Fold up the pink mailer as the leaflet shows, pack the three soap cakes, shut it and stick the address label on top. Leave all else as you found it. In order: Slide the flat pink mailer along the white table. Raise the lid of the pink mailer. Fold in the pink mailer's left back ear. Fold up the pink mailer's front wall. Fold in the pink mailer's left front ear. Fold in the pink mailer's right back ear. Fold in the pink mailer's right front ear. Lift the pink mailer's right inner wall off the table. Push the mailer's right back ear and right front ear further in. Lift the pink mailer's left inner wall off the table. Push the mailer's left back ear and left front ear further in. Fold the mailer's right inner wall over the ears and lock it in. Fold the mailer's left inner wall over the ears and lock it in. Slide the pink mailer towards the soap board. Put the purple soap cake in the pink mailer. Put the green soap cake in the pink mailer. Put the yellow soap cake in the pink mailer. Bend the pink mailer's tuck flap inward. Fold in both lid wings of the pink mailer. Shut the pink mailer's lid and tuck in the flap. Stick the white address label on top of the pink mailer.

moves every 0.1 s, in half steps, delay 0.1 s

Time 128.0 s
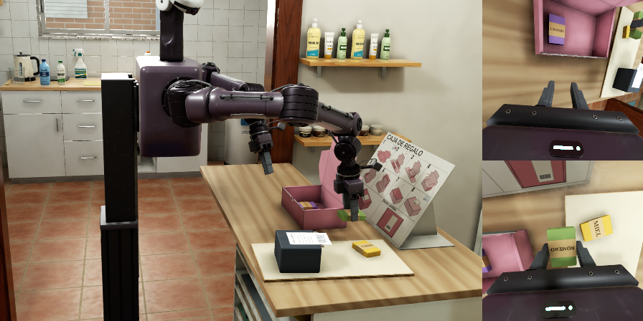C517 R584658635515599504519502402049e533563576 L528647695526589463516458411031e466576780

R444480571501496497500
R450486570499496498500
R458490568
R464496565500498500500
R467500563
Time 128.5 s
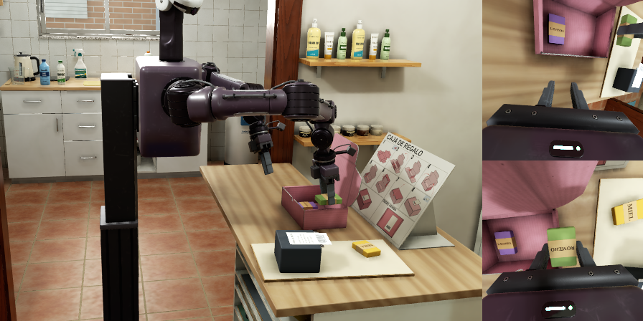C517 R571654655517598505522501402049e536563587 L528647695526589463516458411031e466576780

R471504565498500501500e509502564
R473508569e507502577
R475514577498498501500
R476518578
R485512550500500500500
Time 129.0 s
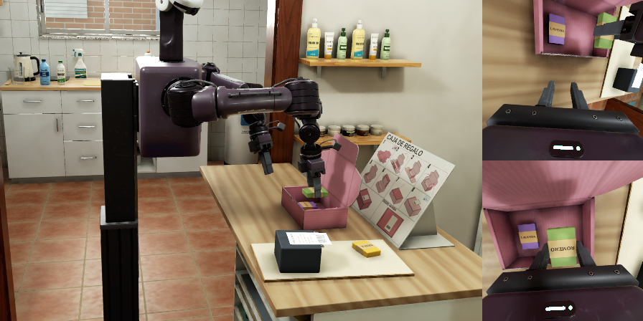C517 R564657675515599503523500403049e538565607 L528647695526589463516458411031e466576780

R495502515
hold
hold
hold
hold
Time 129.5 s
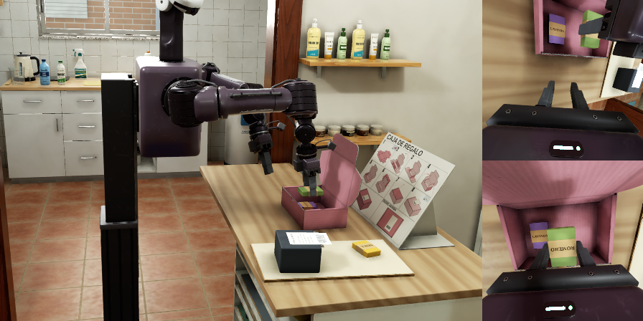C517 R563658679516599504523500403049e538565609 L528647695526589463516458411031e466576780

R500498496
hold
hold
hold
R498528497
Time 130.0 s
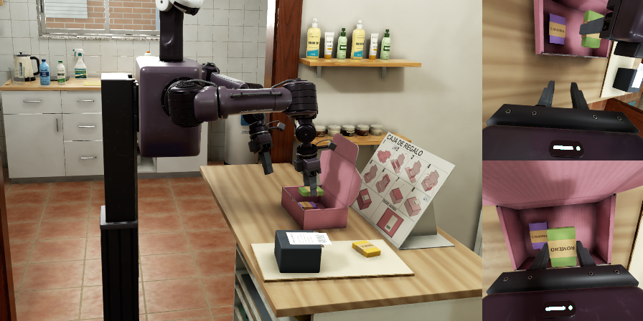C517 R563658679516599503523500403049e538565608 L528647695526589463516458411031e466576780

R498558497
R499566498500500500500
R499558498
R498546497
R496534498
